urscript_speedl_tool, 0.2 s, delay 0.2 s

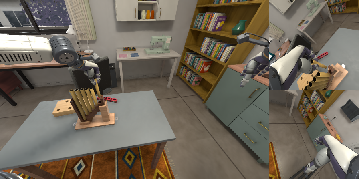R 496 239 384, 0 100 0, 69 0 72, 96, tips 15 -12 123, 21 106 124, 4 106 125, -13 107 122, -28 104 102. L -213 298 452, 0 100 0, -16 0 -99, 7, tips 15 -35 124, 24 -56 125, 6 -58 125, -10 -43 56, -22 -42 51. Base. Camera 1360, 0 61 79, 100 0 0

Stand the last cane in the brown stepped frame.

speedl(in_tool([0.000, 0.000, 0.000, 0.00, 0.00, 0.00]), a=5) # right
rq_move(0) # right
set_thumb([0.000, 0.000, 0.000]) # right
set_index([0.000, 0.000, 0.000]) # right
set_middle([0.000, 0.000, 0.000]) # right
set_ring([0.000, 0.000, 0.000]) # right
set_little([0.000, 0.000, 0.000]) # right
speedl(in_tool([0.023, 0.065, 0.011, 0.06, -0.01, 0.00]), a=5) # left
rq_move(255) # left
set_thumb([0.000, 0.000, 0.000]) # left
set_index([0.000, 0.000, 0.000]) # left
set_middle([0.000, 0.000, 0.000]) # left
set_ring([0.000, 0.000, 0.000]) # left
set_little([0.000, 0.000, 0.000]) # left
set_base([0.000, 0.000, 0.00])
